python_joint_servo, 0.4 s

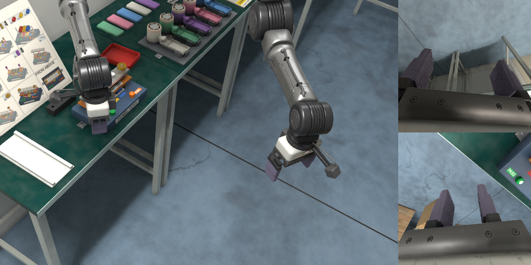R joints -37 -3 6 114 1 -77 95, 150 -255 153, 0 0 -100, -98 20 0, 40. L joints 21 -2 -19 70 5 -91 19, 512 104 212, 0 0 -100, 0 -100 0, 94. Torso joints 688. Base. Camera 906 -474 1022, -53 39 -75, 48 87 12
right.servo_j([-0.643, -0.054, 0.101, 1.996, 0.017, -1.347, 1.657])
right.gripper.move(0.040)
left.servo_j([0.371, -0.043, -0.334, 1.230, 0.082, -1.597, 0.329])
left.gripper.move(0.094)
torso.move(0.688)
base.move(0.000, 0.000, 0.000)

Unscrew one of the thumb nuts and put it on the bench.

right.servo_j([-0.917, -0.181, 0.157, 2.023, 0.017, -1.089, 2.129])
left.servo_j([0.371, -0.043, -0.334, 1.232, 0.081, -1.597, 0.329])
